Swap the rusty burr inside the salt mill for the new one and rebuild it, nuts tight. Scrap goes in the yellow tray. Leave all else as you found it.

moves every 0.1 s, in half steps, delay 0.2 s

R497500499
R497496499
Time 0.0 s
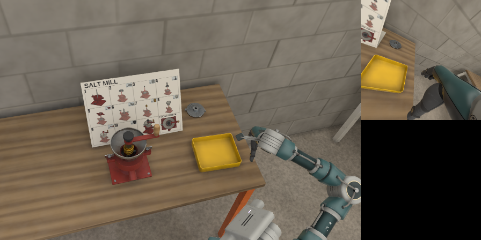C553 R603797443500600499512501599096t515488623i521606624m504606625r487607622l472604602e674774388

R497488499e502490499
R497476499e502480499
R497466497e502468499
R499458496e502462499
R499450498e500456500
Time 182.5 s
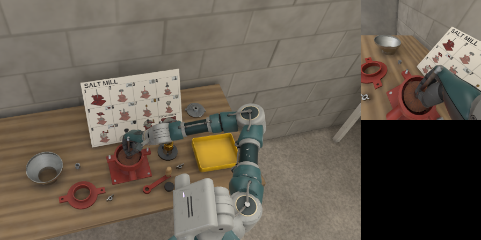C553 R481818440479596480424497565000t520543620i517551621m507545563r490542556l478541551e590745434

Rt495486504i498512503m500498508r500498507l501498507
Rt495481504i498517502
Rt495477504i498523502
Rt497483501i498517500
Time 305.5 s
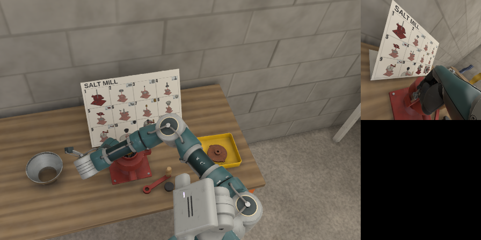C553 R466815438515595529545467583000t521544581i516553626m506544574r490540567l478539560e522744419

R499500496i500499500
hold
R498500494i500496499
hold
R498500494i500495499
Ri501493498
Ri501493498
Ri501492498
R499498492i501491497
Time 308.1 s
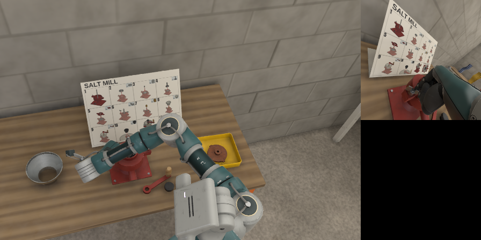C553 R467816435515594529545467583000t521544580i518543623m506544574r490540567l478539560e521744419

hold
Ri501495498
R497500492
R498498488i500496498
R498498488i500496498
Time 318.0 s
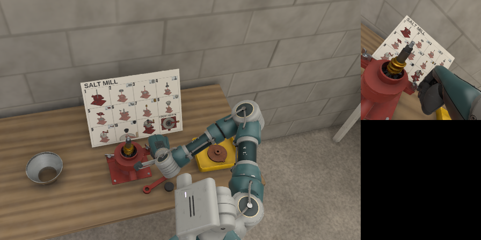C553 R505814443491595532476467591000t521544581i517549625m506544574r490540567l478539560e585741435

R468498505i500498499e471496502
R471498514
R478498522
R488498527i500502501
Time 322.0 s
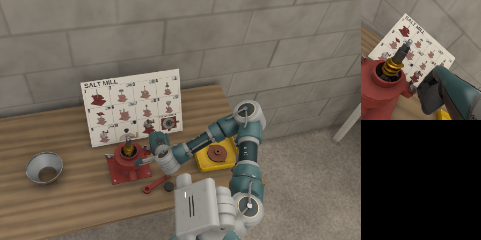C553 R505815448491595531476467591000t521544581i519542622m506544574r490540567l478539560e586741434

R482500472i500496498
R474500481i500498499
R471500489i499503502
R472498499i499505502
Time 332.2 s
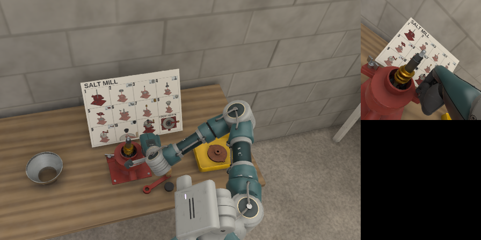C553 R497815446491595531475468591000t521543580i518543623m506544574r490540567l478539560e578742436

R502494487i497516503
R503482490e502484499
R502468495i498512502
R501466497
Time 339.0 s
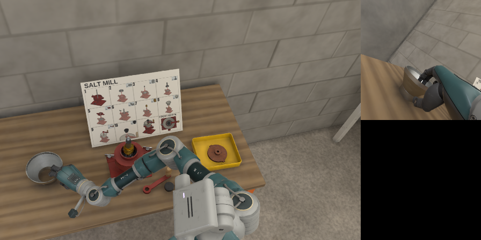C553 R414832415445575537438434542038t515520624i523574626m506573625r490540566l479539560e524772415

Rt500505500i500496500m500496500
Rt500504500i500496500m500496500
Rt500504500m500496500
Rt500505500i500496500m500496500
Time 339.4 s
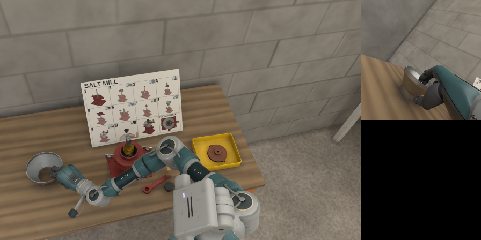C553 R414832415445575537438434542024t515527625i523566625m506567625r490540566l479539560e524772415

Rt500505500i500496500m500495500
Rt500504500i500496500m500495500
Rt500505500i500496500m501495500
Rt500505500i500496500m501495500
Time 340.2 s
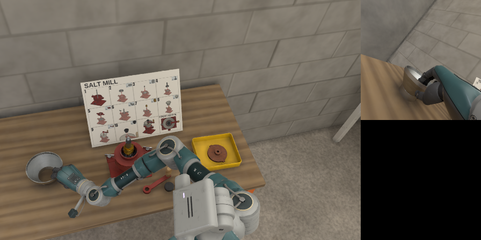C553 R414832415445575537438434542003t515538625i523557626m506556625r490540566l479539560e524772415

Rt500506498i500496499m499497498r500500499l500500499
Rt501512495i499492498m499494496r500500497l500500497
Rt502517492i498490497m499491494l501500497
Rr500500497
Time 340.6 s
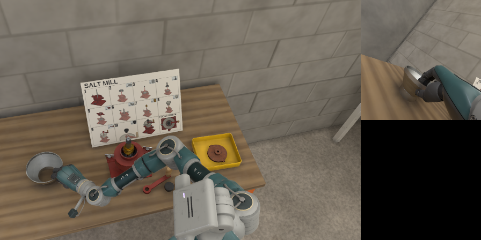C553 R414832415445575537438434542000t515540625i524556625m506555626r490540566l478539559e524772415

Rt502518493i498491497m499490496r500500497l501501497
Rm499491496
R502498499r500500497
Ri499492497r500500497l500500498
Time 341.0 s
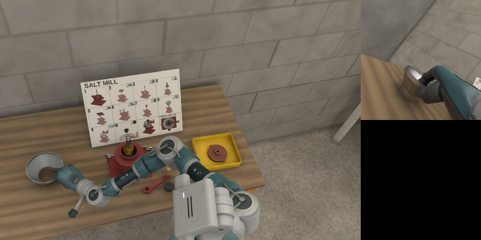C553 R414832415445575537437434542000t515541624i523554625m506553625r490540561l479540555e524772415

hold
Rr500501497l500500498
R500500500500500500500
hold
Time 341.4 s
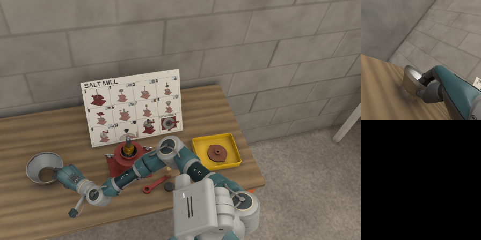C553 R414832415445575537437434542000t515541624i524554625m506554625r490540558l479540553e524772416

R501492497r500501499l500501499
R501480497e498484505
R499472498e498480507
R499472498r499501499l500501499e498484505
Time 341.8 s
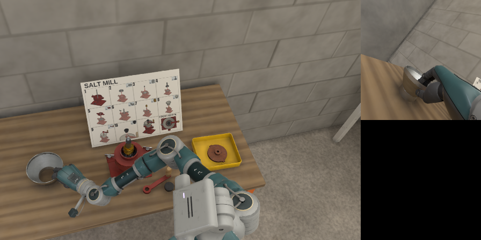C553 R414831415445576536437435542000t515541624i524554625m506553625r490541557l478541552e524772416

R501482497
hold
hold
R499498496501500502500
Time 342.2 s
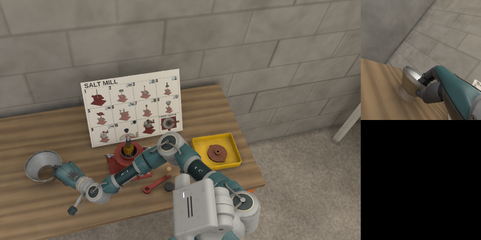C553 R414827415446576536437435542000t515540624i524554625m506554625r490542556l478542551e525768417

hold
hold
R501496497
hold
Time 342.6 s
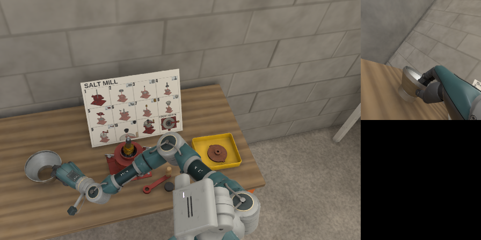C553 R414827415445575536438434542000t515540624i524554625m506554625r490542556l478542551e524768417

R501498497e515528499
Re528556496
Re535572492
Re535572486
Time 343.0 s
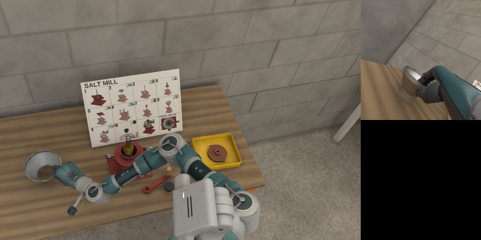C553 R414827415445575536437434542000t515540624i524554625m506554625r490542556l478542551e527773417

Re533572478
Re529570473
Re526570465
R501498496e522568460
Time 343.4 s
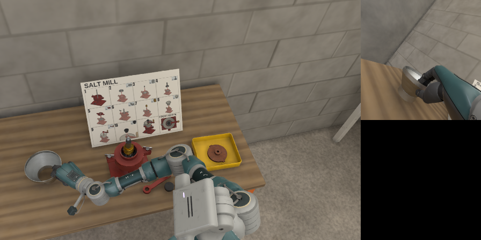C553 R414827415446576536437435542000t515540624i524554625m506554625r490542556l478542551e534788413

Re518564455
Re515560450
Re513558445
R501500496503500501500e509554440
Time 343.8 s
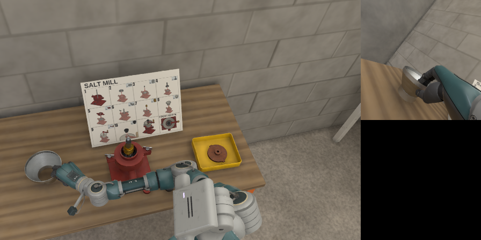C553 R414827415445576536437435543000t515540624i524554625m506554625r490542556l478542551e538801404

Re505550437
Re501540442
hold
R499498498e499508485
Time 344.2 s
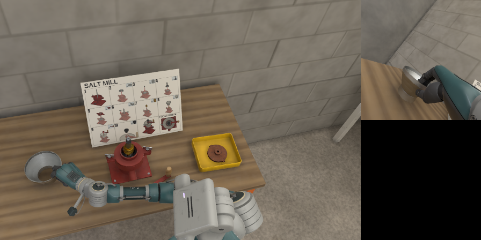C553 R414827415446576536437434542000t515540624i524554625m506554625r490542556l478542551e540811392

Re498502494
hold
hold
R511478502501496502500
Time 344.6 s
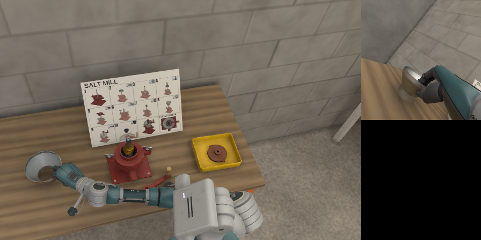C553 R414827415445575537438434542000t515540624i524554625m506554625r490542556l478542551e540812391

R525456506501494502500
R541432513501490502500
R550418515500488500500t504518492m499490494r500501500
R555408517500486500500
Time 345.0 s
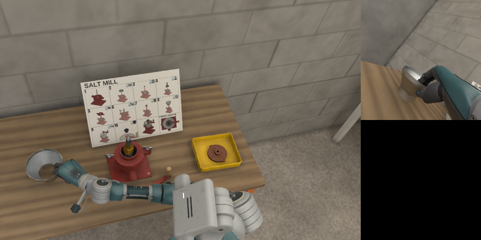C553 R418819417443575534436434540000t515540624i524554625m506554626r490542556l478542551e545811396

R555404519500484500500e551448580
R555402519500484500500e554440581
R558400520501484502500e553434575
R559402518501484502500
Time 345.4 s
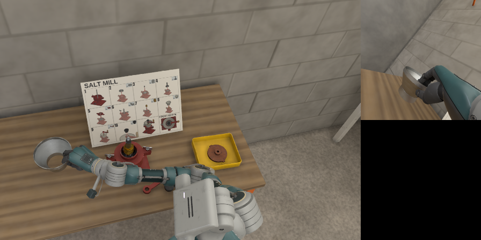C553 R430800421440575528432434533000t515540624i524554625m505553625r490543556l478542550e555801412

R562404519500484500500
R567410523500482500500
R576420529500480500500
R587434531500476500500
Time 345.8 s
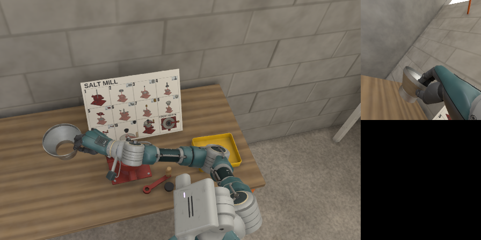C553 R441783424438575522429434525000t515540624i524554625m505553625r490543556l478542550e565791422

R593450531500474500500
R589468530500476500500
R578482528500480500500e601404503
R568490525500482500500
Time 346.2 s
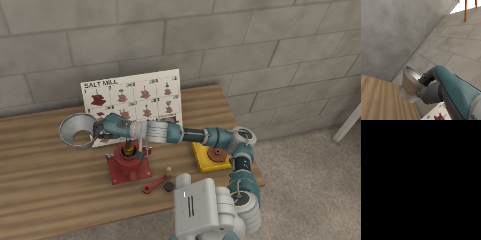C553 R459771431435575512426434513000t515540624i524554625m505553625r490543556l478542550e585773430

R561492523499484503500
R552496522499486503500
R547498520500490500500e543492483
R543498515500488500500e529528481
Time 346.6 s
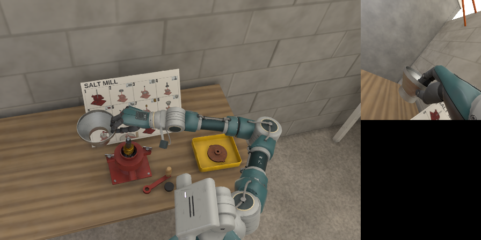C553 R474770436434575502425434502000t515540624i524554625m505553625r490543556l478542550e606753428

R554500515500484500500
R579500526500478500500
R590512528500476500500
R578532524501478502500
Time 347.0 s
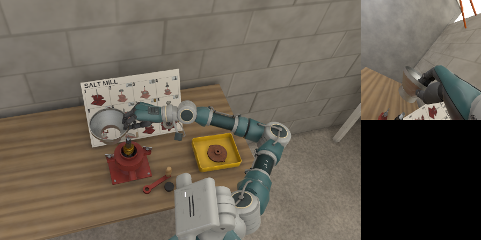C553 R486770441435576495425435494000t515540624i524554625m505553625r490543556l478542550e614759423

R550556515501484502500
R522570507t503518493i498492497m501492496
R506576500500496500500
R501574496e496526495
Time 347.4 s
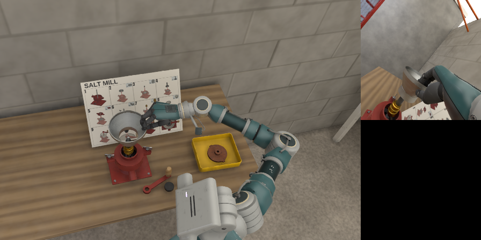C553 R498780445435575488427434486000t515540624i524554625m506553625r490543556l478542550e619764419

R499564496e494526496
R499548498e494530494
R499530496499500498500e494528494
R501512496
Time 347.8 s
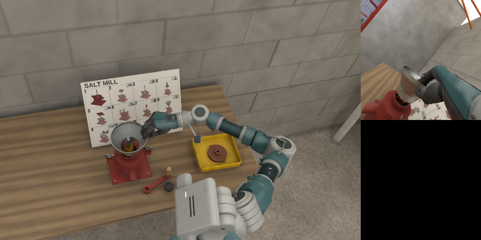C553 R498794445435575488427434485000t515540624i523554625m507553625r490543556l478542550e618769418

R501502497500500500500
hold
R499498496
hold
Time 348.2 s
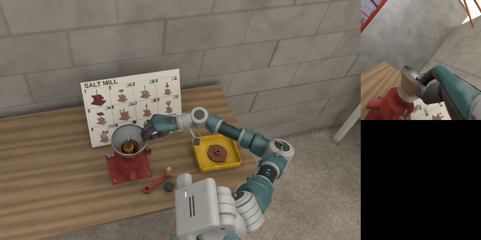C553 R498796445435575488426434485000t515540624i523553625m507553625r490543556l478542550e618771417

hold
hold
hold
hold
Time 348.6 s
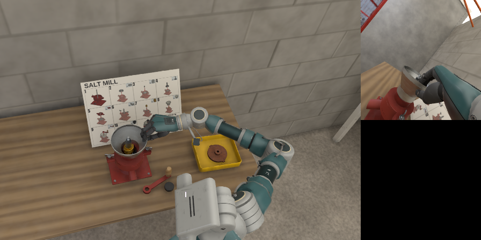C553 R498796445435575488426434485000t515540624i523553625m507553625r490543556l478542550e618771417

hold
R499496496
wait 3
R487498500497500499500
R475496502494500496500
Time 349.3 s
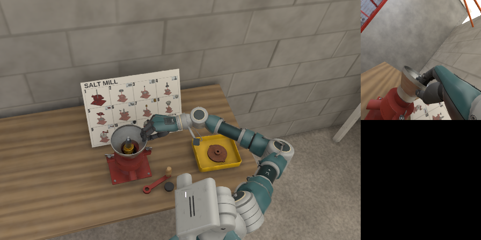C553 R498796445435575488426434485000t515540624i523553625m507553625r490543556l478542550e618771417

R474494498497500491500
R483496495500500487500
R494498496503500490500t504519493
R499502496
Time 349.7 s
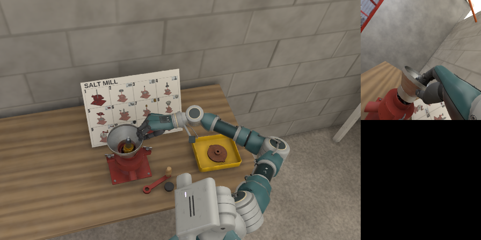C553 R494796445440579486422439487000t515540624i523553625m507553625r490543556l478542550e613771420

R504502499
R508500497
R508498499
R508500497
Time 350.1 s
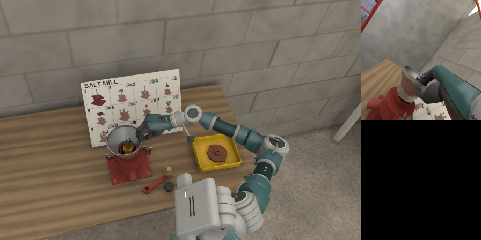C553 R494796445442580487421441486000t516540624i523554625m507553625r490543556l478542550e613770420

R506504498499500504500
R506506498498500507500
R506508498497500510500
R506510498498500511500
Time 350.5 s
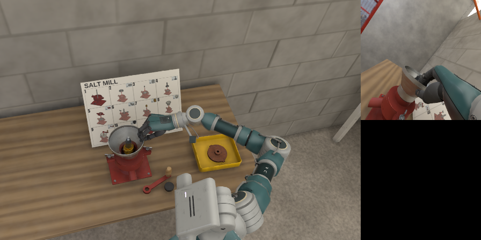C553 R496797445440579486422439486000t516540624i523554625m507553625r490543556l478542550e615771419

R506512498498500513500
R504514499500500511500
R501516497499500509500
R501516497498500507500e496528489
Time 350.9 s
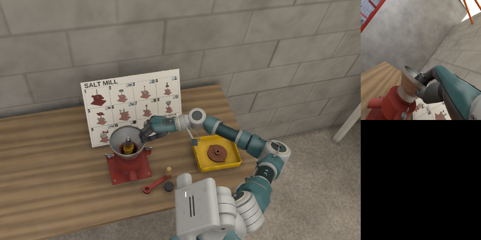C553 R497800446435574485427433487000t516540624i523554625m507553625r490543556l478542550e615774417

R501510497e497522491
hold
hold
hold
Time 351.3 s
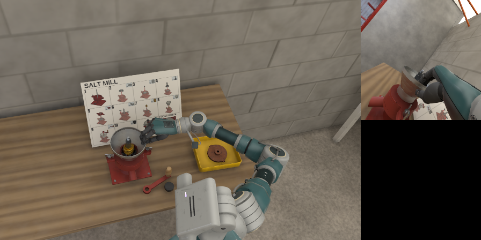C553 R497802446432572485429431488000t515540624i523554625m507553625r490543556l478542550e615779415

R499504496501500502500
R499510496
R499508496e496516495
hold
Ri498493497m498491495
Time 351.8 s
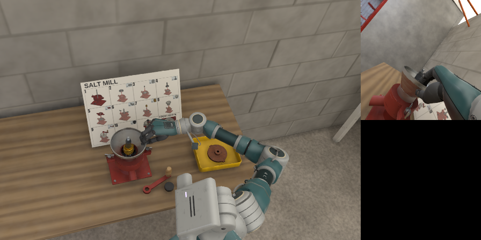C553 R497804446432572485429430488000t515540624i523554625m507553625r490543556l478542550e615780415

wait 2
R497502497500500500500t502509497i500496499m500495498
Rt501500500i501500500m501500500
Rt500499500i500501500m501501500
Rt500499500i500502500m500502500
Rt500498500i500502500m500502500
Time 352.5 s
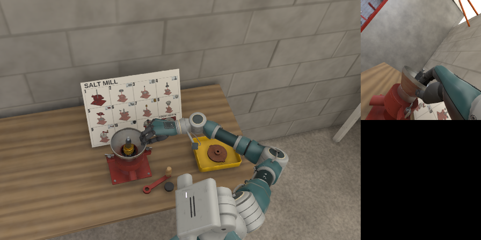C553 R497804446432572485429430488001t515539625i524555625m507554626r490543556l478542550e615780415

Rt500498500i500503500m500503500
Rt500491499i500508500m500509499r500499504l500499503
Rt500487500i500514501m499513500
Rt500485500i500516500m499515500r500498507l501498506
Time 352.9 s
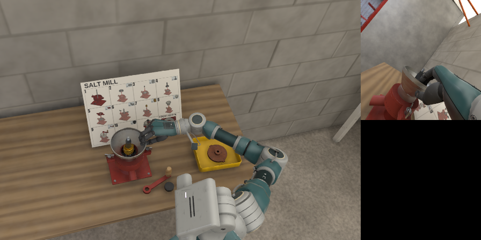C553 R497804445432572485429430488009t515535624i523559625m507559625r490543557l478542551e615781415

Ri500510500l501499503
Rr500501503l501498503
Rr500500502l501499503
Rr500500502
